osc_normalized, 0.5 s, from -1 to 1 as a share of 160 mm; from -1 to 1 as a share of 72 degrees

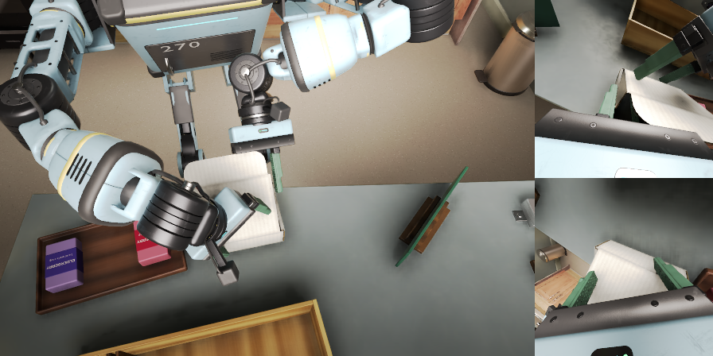R 610 9 875, -20 40 -89, 39 -80 -45, 100. L 542 73 889, 78 -2 -62, 6 -99 11, 24. Base. Camera 869 4 1467, -51 10 -85, 22 98 -1

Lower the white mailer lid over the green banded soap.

[-0.003, 0.000, -0.003, 0.000, 0.000, 0.000, -0.81, -0.064, 0.004, 0.038, 0.001, -0.001, -0.003, 0.56, 0.000, 0.000, 0.000]
